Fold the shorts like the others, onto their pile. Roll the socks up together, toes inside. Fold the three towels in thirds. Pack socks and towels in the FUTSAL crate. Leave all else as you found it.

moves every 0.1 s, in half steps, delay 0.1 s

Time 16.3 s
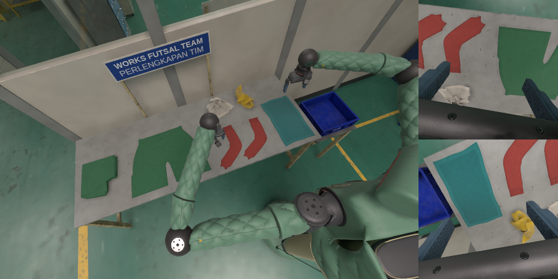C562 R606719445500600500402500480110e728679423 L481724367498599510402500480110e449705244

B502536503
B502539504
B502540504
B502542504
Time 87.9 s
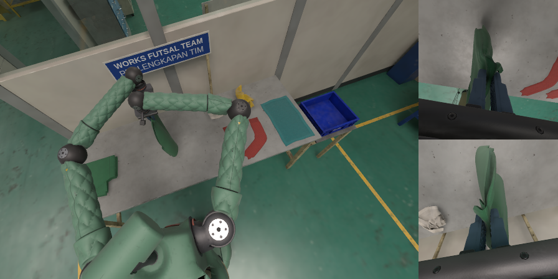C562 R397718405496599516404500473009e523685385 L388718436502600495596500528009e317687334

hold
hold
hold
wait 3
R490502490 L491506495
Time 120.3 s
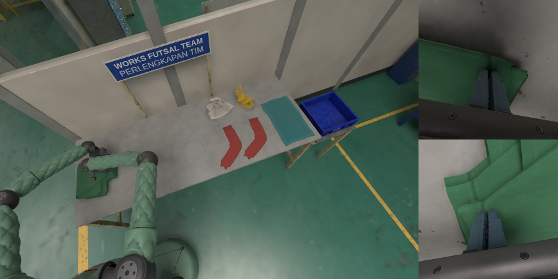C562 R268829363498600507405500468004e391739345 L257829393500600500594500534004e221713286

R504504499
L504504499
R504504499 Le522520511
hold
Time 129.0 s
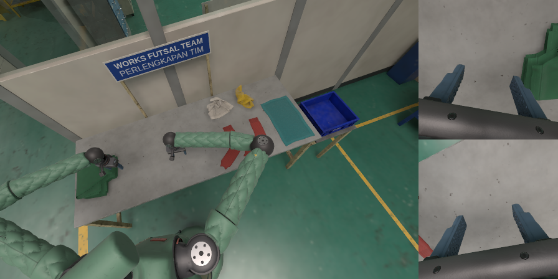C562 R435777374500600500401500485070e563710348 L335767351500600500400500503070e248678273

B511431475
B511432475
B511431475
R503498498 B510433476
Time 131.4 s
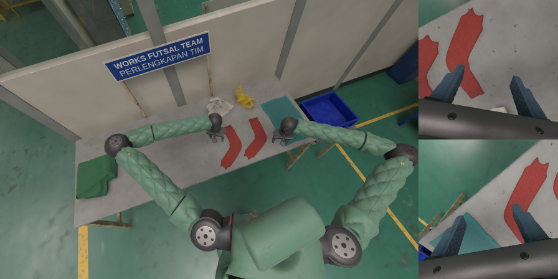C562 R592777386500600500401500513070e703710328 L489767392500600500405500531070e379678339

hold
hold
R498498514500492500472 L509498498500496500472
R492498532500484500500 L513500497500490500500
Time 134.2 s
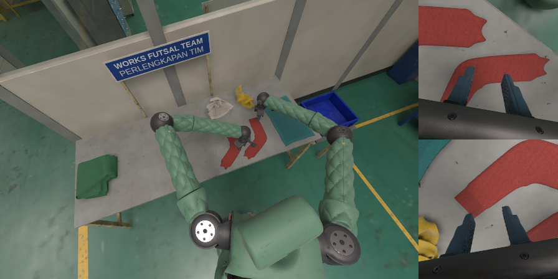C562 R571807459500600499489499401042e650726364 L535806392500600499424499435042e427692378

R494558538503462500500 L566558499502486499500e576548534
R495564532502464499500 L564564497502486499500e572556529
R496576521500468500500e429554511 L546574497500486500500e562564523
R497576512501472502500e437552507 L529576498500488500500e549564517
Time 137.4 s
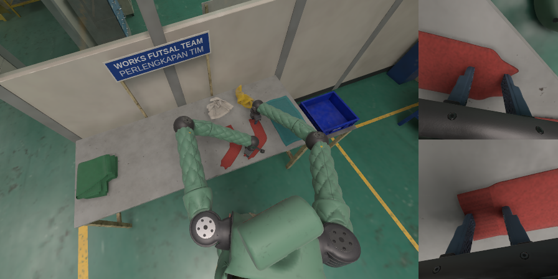C562 R569838469500600500527500404042e634743366 L551838392500600500434500424042e445713385

R502502496500500500490 L500502497500500500490
R502502496500500500490 L500502497501500502490
R503502498500500500490 L500502497500500503490
R503502498500500500497 L500502497498500501500
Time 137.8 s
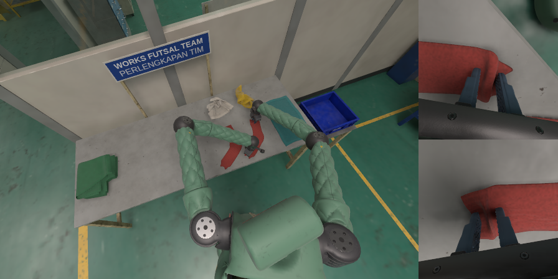C562 R569838469500600500527500404022e634743366 L551838392500600500435500424022e446713385

L499500496500500500497
hold
L500502497
hold
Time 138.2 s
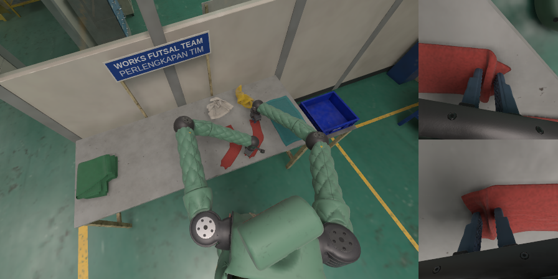C562 R569838469500600500526500404020e634743366 L551838392500600500435500424019e445713385

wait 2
R500502497499500498490 L500502497498500501490
R500502497499500498490 L500502497498500501490
R502502496500500500490 L500502497500500500492
R503502498500500500495 L499502496
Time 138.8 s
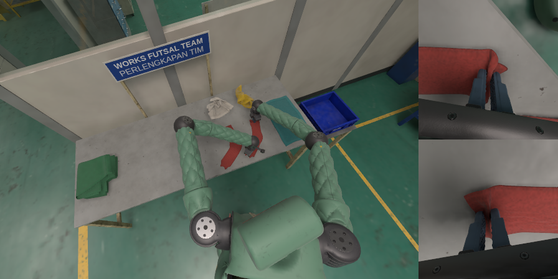C562 R569838469500600500526500404010e633743366 L551838392500600500435500424009e445713385

R503502498500500500495
hold
L500500497498500501495
L500502497
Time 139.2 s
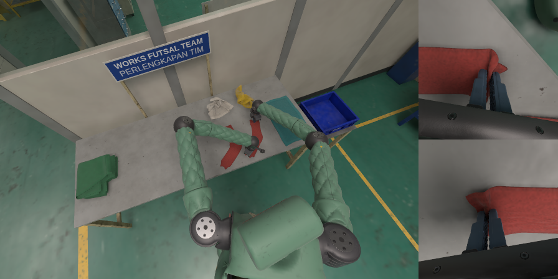C562 R569838469500600500526500404004e633743366 L551838392500600500435500424003e445713385

R502502496500500500490
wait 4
L499500496
hold
L500502497
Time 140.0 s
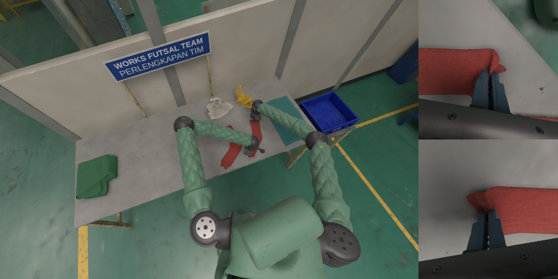C562 R569838469500600500526500404003e633743366 L551838392500600500435500424003e445713385

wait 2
R502490496 L498492497
R498478494500498500500 L495478497
R494462492 L492462496
R491450489500498500500 L489450496500498500500
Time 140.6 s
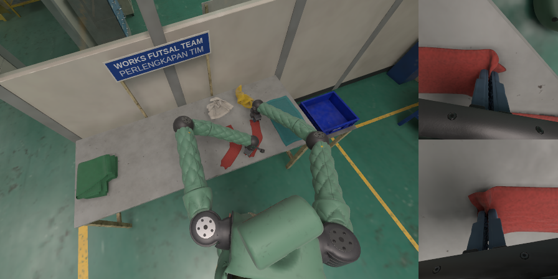C562 R568836468500600500527500404003e635741366 L550836392500600500435500424003e443711384

R484450487500498500500 L484452492e481478495
R475454484500498500500 L475456492e478478495
R463466483500496500500e472498507 L469468487500498500500e473484491
R457476481500496500500e463500512 L463478483500496500500
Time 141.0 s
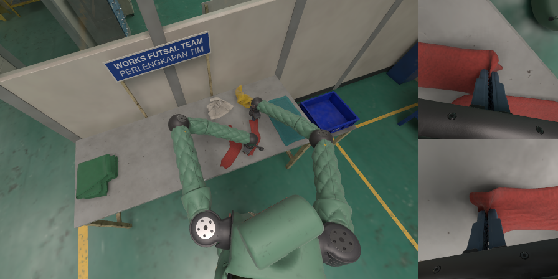C562 R564826466500600500529500404003e637736367 L545826391500600500435500424003e437705382

R454486481 L463484483
R452484482500498500500 L463486483498496501500
R453490479500496500500 L464490480
R454488481500496500500 L465490482501496502500
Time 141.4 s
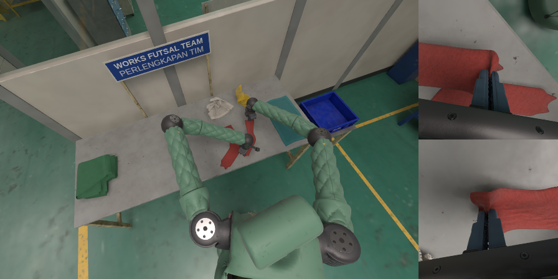C562 R554824462500600500531500405003e633735368 L537823388500600499438500422003e429703379

R453490479 L465490482
R451492480500498500500 L465492482500498500500
R453492479e453506509 L464494480
R453492479498496501500e453504509 L462496482500496500500e459518481
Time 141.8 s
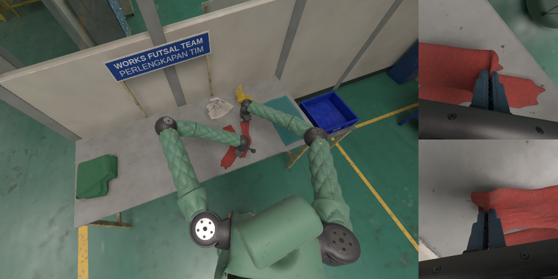C562 R543822459500600500533500406003e628735369 L530822385500600500439500421003e420702376

R453494479 L462496482e453534476
R453498479500496500500 L461498483498496501500e453534476
R454502481 L461502483500496500500e465518479
R454508478500496500500 L462510482501496502500
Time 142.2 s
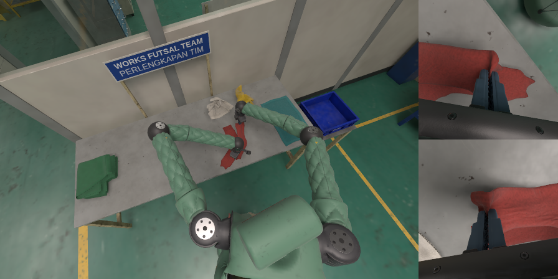C562 R533822455500600500536499407003e622735370 L521822381500600499441500419003e410706370

R458514477 L463516483501496502500
R461520477501498502500 L465520485500496500500
R461524480501498502500 L468524485500496500500e467536478
R462528482500496500500 L469528487498496501500e467554475
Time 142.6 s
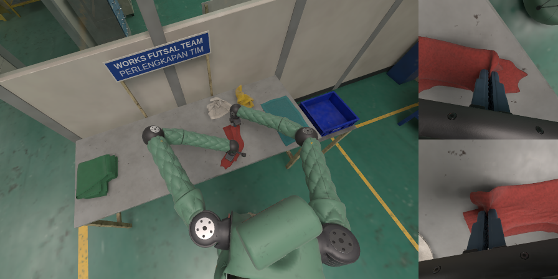C562 R524826451500600500537500407003e616738370 L513826379500600500443500418003e403710366

R463530486 L471532492
R464530487 L473532498500498500500
R474526490 L480526501
R485518491 L487520500
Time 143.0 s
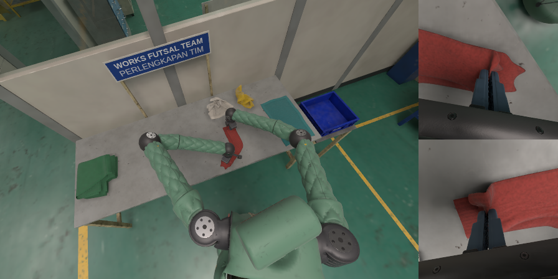C562 R516833448500600500539499408003e609743370 L506833378500600499445500417003e398716362

R493508495
L499502498
hold
hold
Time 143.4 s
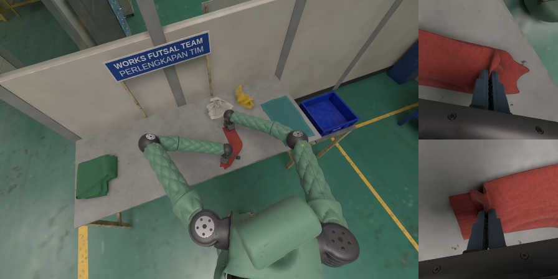C562 R514835448500600500539500408003e608744370 L505835378500600500445500417003e397717361

R498496501 L498496494
R495494504 L494494492
R492492506 L493494491
R494494505 L495496491
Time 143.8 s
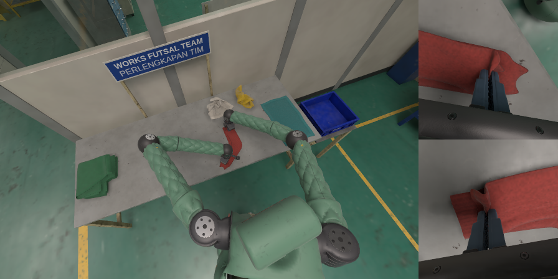C562 R513835449500600500539499408003e606744370 L504835377500600500445500417003e396717360

R500498500 L502498493
R507502497 L507502497
hold
hold
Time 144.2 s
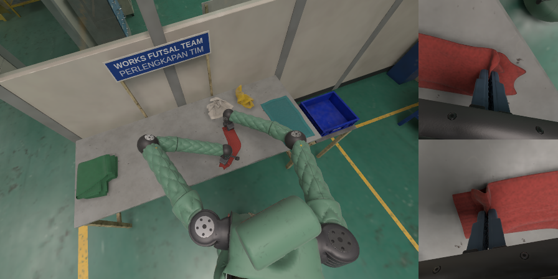C562 R513835449500600500539500408003e606744370 L504835377500600500445500417003e397718361

hold
hold
hold
R503496498
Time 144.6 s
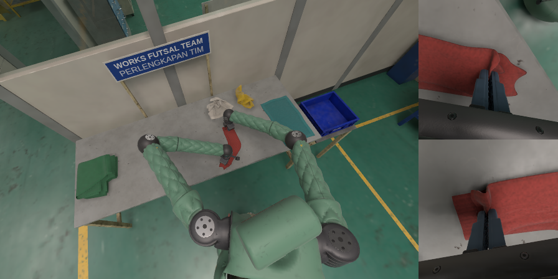C562 R513835449500600500539500408003e606744370 L504835377500600500445500417003e396718360

hold
hold
hold
R502496496
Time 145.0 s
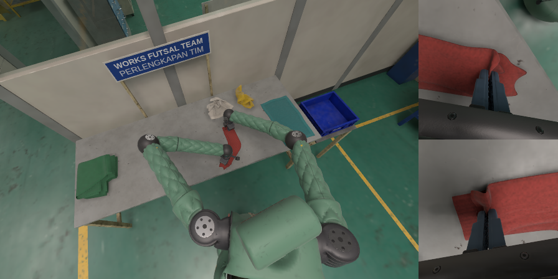C562 R513835449500600500539500408003e606744370 L504835377500600500445500417003e396718361

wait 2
R502496499500500500540 L503498498500500500540
R502496499500500500540 L503498498500500500540
R502496496500500500540 L502496499500500500540
R502496496500500500540 L500496497501500502524
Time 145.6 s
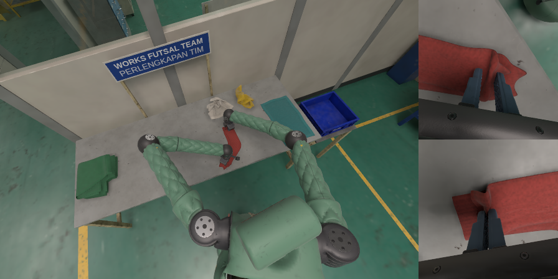C562 R513835449500600500539499408018e606744370 L505835377500600500445500417041e396718361

R502496499500500500525
R502496499 L502498496500500500500
hold
R502490499 L502492499
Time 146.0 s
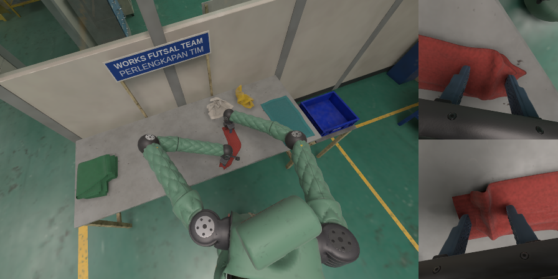C562 R513835449500600499539499408054e606744370 L504835376500600500445500417054e396718360

R500482500 L500482497
R498480504 L499480493502500499500
R493484508496500498500 L497484490506500498500
R489490509493500498500 L494490487507500497500e487498490
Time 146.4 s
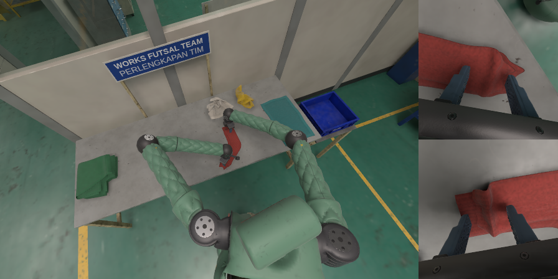C562 R513833450500600499539499408054e604743370 L504833376501600501445501417054e394717359

R486496508492500496500 L490496485509500495500e483504485
R488500510492502496500 L491500482508500494500e479512481
R486500508493502498500 L492502481506502495500e477522477
R493498503496500498500 L496500485505502496500e488520484
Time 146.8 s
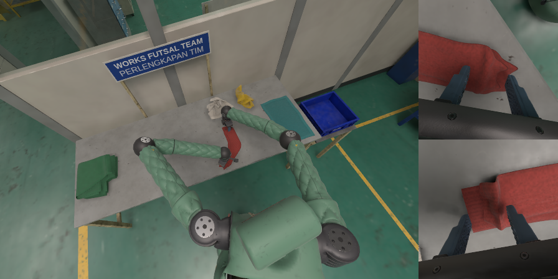C562 R510833453503600493538492408054e595743370 L502833373504600506445508417054e389718355

L498500491e495508494
Le503506500
hold
hold
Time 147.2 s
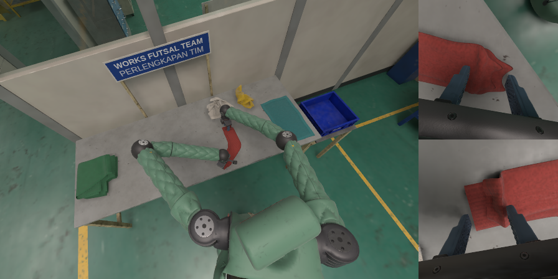C562 R509833453503600491538491408054e593744370 L501833372506600508444510418054e388720353

hold
R499502498503502500512 L496502498501498502504
R499506498503504500500 L492508496500498503500
R499508498503504500500 L490510497
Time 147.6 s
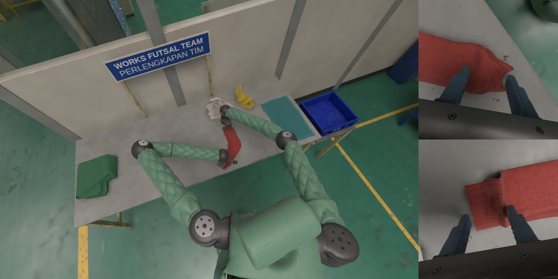C562 R509834454503600492537492408060e593744370 L501834372505600508445510417055e388720353

R500508500503504500500 L492510499
hold
L499500496
hold
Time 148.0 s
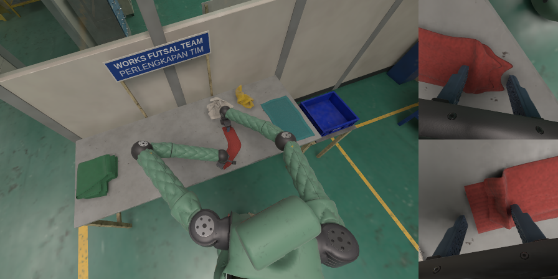C562 R508836454503600493535493407066e592745369 L499836372504600508445509417058e387721352

hold
hold
R503498498
R503504498 L502504499
R505512496498500501500 L502512499497500500500
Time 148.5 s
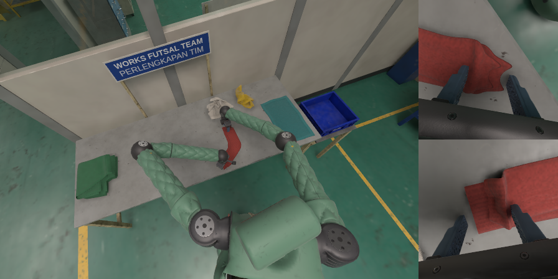C562 R508836454503600493535493407066e592745369 L499836372504600508445509417058e387721352

R503512495 L503510498
R502508496 L503504498500500500500
L502502499
hold
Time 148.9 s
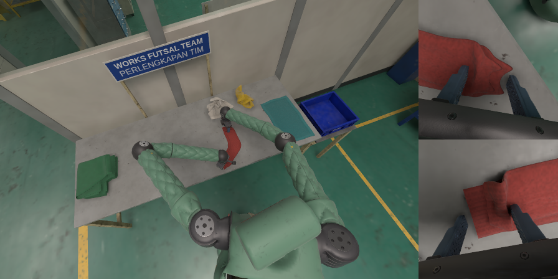C562 R509838454503600493535492407066e592747369 L499838372505600507445508417058e388722353

hold
hold
hold
R504500492497500500470 L503502500502500499474
R506500482493500498500 L507500509507500497500
